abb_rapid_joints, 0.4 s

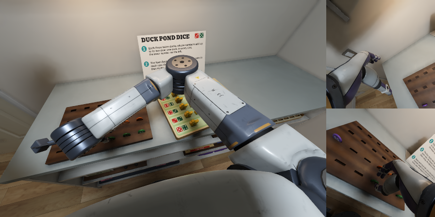R joints 90 -9 -95 109 55 -102 115, 375 156 859, 0 0 -100, 100 1 0, 25, tips 15 27 124, 24 66 126, 6 67 125, -10 40 66, -22 39 59. L joints 119 49 -75 67 82 -96 17, 607 380 1218, 0 0 -100, -100 0 0, 96, tips 15 12 123, 21 -106 124, 4 -106 125, -13 -107 122, -28 -104 102. Torso joints 580. Base. Head -15 51. Camera 123 -19 1286, 61 -16 -78, -25 -97 0
T_ROB_R: MoveAbsJ [90.2,-9.1,-94.8,108.9,55.3,-102.2,115.3], vmax, fine, tool0;
T_ROB_R: g_MoveTo 24.8;
T_ROB_R: Set_thumb [15.5,26.6,124.2];
T_ROB_R: Set_index [23.6,66.1,125.7];
T_ROB_R: Set_middle [6.2,66.7,125.2];
T_ROB_R: Set_ring [-9.9,40.0,65.8];
T_ROB_R: Set_little [-21.6,38.8,59.5];
T_ROB_L: MoveAbsJ [119.0,49.2,-74.7,67.4,81.6,-96.5,17.0], vmax, fine, tool0;
T_ROB_L: g_MoveTo 96.0;
T_ROB_L: Set_thumb [15.1,12.0,123.1];
T_ROB_L: Set_index [21.1,-105.7,124.2];
T_ROB_L: Set_middle [4.0,-106.2,125.3];
T_ROB_L: Set_ring [-12.5,-106.9,121.5];
T_ROB_L: Set_little [-28.1,-104.4,102.2];
Set_torso [580.0];
Set_base [0.0,0.0,0.0];
Set_head [-14.6,51.2];

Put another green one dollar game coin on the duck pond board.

T_ROB_R: MoveAbsJ [87.7,-9.2,-96.7,108.6,52.6,-101.6,115.6], vmax, fine, tool0;
T_ROB_R: g_MoveTo 11.6;
T_ROB_R: Set_thumb [14.5,31.5,124.2];
T_ROB_R: Set_index [23.6,56.4,125.7];
T_ROB_R: Set_middle [6.2,59.8,125.1];
T_ROB_R: Set_ring [-9.9,40.8,65.6];
T_ROB_R: Set_little [-21.4,38.7,59.5];
T_ROB_L: MoveAbsJ [119.1,49.0,-74.7,67.1,81.6,-96.5,16.9], vmax, fine, tool0;
Set_torso [578.9];
Set_base [0.0,0.2,0.0];
